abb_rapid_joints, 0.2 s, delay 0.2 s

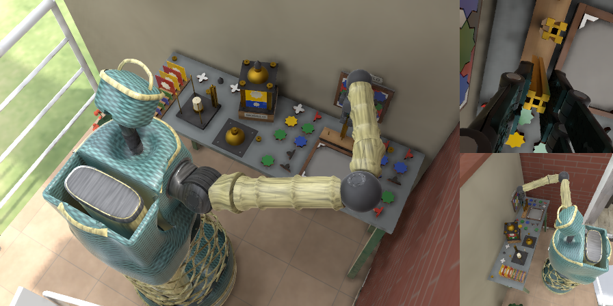R joints 154 64 20 106 -69 -76 -66, 648 -523 175, 0 0 -100, -100 -1 0, 19. Torso joints 617. Base. Camera -401 -694 1678, 40 29 -87, 49 -87 -6
MoveAbsJ [154.5,64.0,20.0,106.4,-69.2,-76.3,-66.3], vmax, fine, tool0;
g_MoveTo 19.3;
Set_torso [617.2];
Set_base [0.0,0.0,0.0];

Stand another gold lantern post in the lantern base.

MoveAbsJ [159.6,61.9,22.8,103.1,-64.3,-84.2,-68.2], vmax, fine, tool0;
g_MoveTo 9.5;
